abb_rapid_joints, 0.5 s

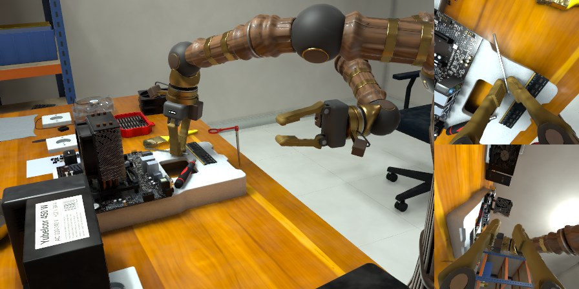R joints 87 -15 67 98 -12 80 22, 416 257 898, 80 60 1, -1 0 100, 24. L joints 102 12 45 41 -53 -64 20, 673 215 809, 16 0 -99, 1 -100 0, 4. Torso joints 276. Camera 240 1014 1193, 36 -85 -39, -93 -37 -3
T_ROB_R: MoveAbsJ [86.7,-15.1,66.6,98.1,-12.1,79.8,21.6], vmax, fine, tool0;
T_ROB_R: g_MoveTo 24.4;
T_ROB_L: MoveAbsJ [101.8,11.8,45.5,40.6,-52.9,-64.3,20.0], vmax, fine, tool0;
T_ROB_L: g_MoveTo 4.2;
Set_torso [276.2];

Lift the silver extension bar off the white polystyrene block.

T_ROB_L: MoveAbsJ [105.2,11.2,45.0,40.0,-51.4,-68.2,23.4], vmax, fine, tool0;
T_ROB_L: g_MoveTo 0.0;
